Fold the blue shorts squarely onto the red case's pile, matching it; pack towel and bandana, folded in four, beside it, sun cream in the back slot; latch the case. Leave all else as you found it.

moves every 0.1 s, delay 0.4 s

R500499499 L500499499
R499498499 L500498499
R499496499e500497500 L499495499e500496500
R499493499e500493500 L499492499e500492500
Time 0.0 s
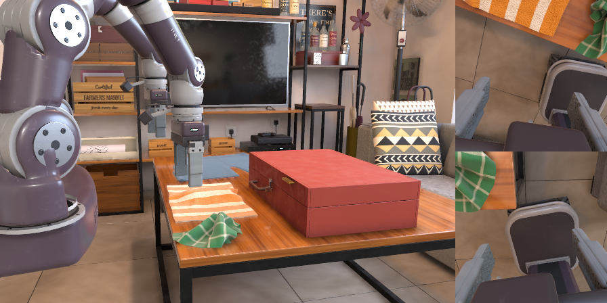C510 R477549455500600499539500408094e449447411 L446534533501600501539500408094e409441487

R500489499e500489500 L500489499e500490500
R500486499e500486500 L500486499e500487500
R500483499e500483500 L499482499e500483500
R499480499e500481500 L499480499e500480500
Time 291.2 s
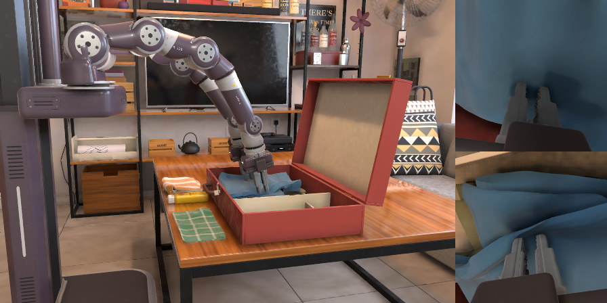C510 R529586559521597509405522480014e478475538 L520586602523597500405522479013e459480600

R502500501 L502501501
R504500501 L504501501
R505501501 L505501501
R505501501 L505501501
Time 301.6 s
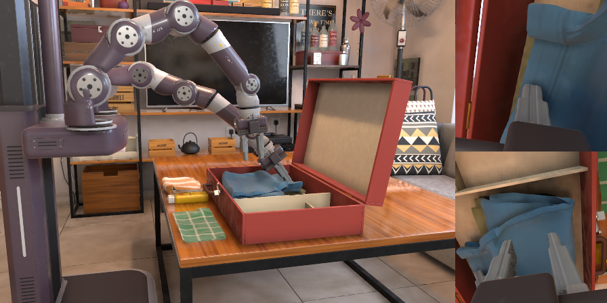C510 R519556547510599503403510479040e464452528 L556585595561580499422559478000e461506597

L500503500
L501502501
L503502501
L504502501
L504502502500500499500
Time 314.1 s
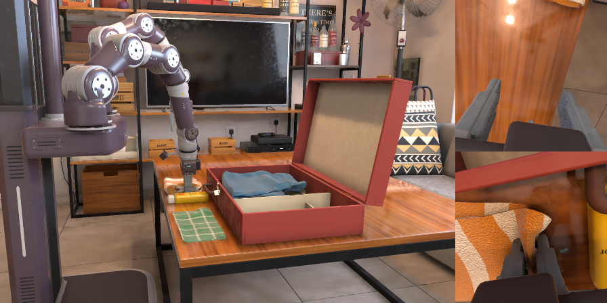C510 R462597597498599512521512403016e446478565 L449549668501600500402501479069e415443631

hold
R500501498500500500493
R500501498500500500493
hold
R499501499
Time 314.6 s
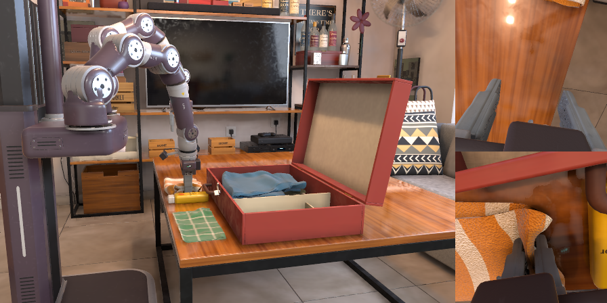C510 R462597597498599512521512403013e446478565 L449549667501600500402501479069e415443631

hold
hold
hold
hold
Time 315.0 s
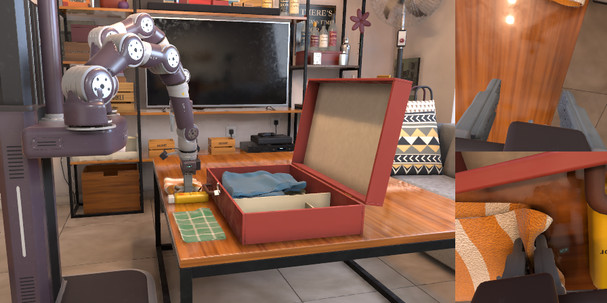C510 R462597597497599512521513403012e446478565 L449549668501600500402501479069e415443631

R499495499
R499488500499500500500
R499485501
R499485501
R499485502499500500500
R499483502
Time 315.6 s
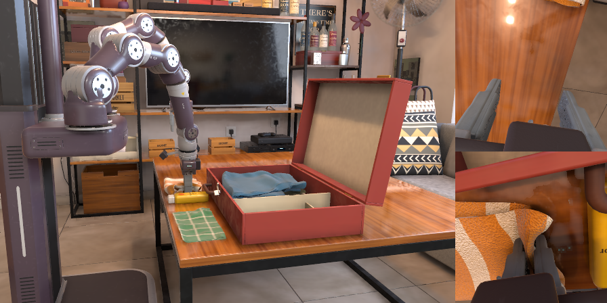C510 R462596597497599512521513403012e446477565 L449549668501600500402501479069e415443631

R499478501499500500500
R499472501
R499470501499500499500
R498470501498500500500
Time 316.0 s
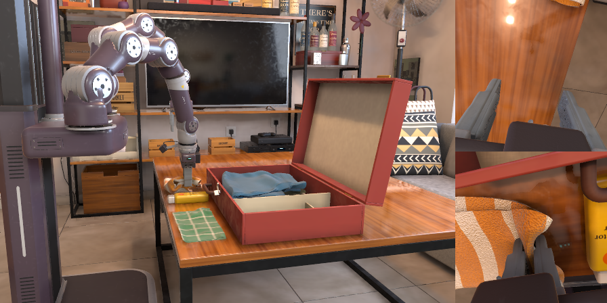C510 R462590598498599511521511403012e445472565 L449549667501600500402501479069e414443631

R498470501
R499470501499500500500
R499470502
R499469501498500500500
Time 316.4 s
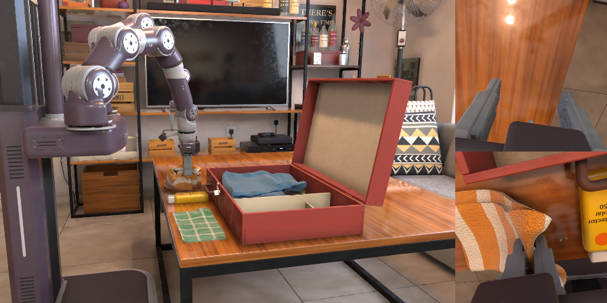C510 R461579599498600510521510403012e442463562 L449549667501600500402501479069e415443631

R499468498498502500500
R499468495499505500500
R499467494499506500500
R500468493499506501500
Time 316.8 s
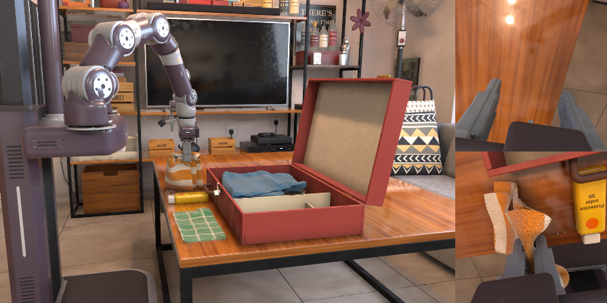C510 R461566599499600508521508403012e439454559 L449549668501600500402501479069e415443631

R500468493499506501500
R500470494498506500500
R500481496499504500500
hold
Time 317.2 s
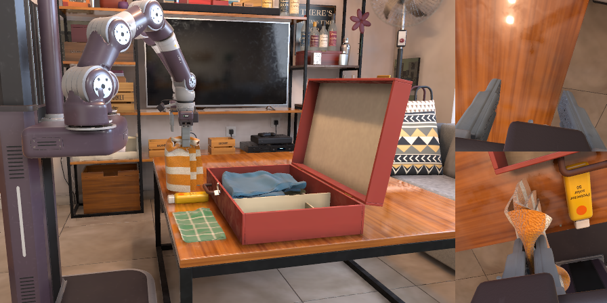C510 R461552598499600507515507401012e435445553 L449549667501600500402501479069e415443631

R499499499
hold
R499499499500501500500
hold
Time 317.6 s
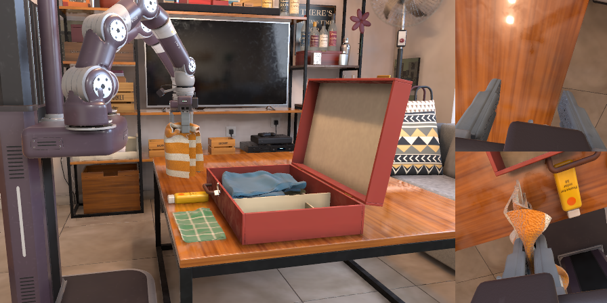C510 R461541596499600505508506401012e433439548 L449549667501600500402501479069e415443631

hold
hold
hold
hold
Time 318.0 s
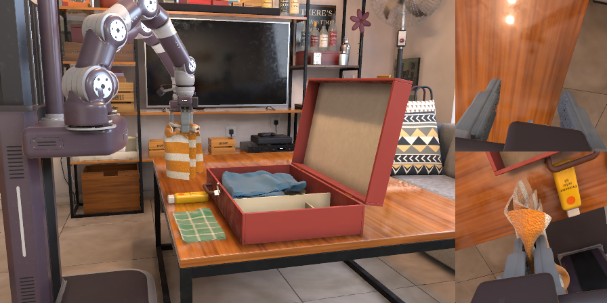C510 R461541596499600505508505400012e433439548 L449549668501600500402501479069e415443631

hold
hold
hold
hold
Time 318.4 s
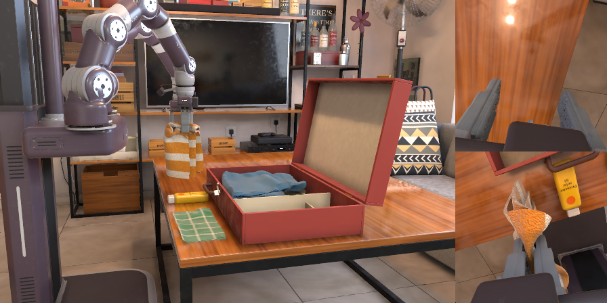C510 R461541596499600505508505400012e433439548 L449549668501600500402501479069e415443631

hold
hold
hold
hold
